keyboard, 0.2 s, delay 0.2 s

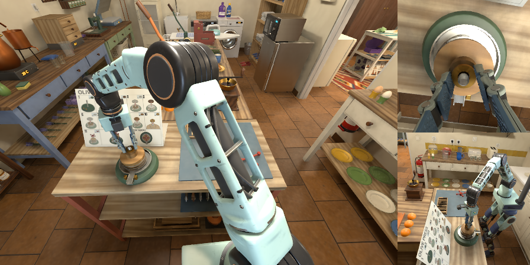R -295 508 442, -1 100 -1, 91 1 42, 34. Base. Camera 658, 0 70 72, 100 0 0

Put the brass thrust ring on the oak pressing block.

> x8
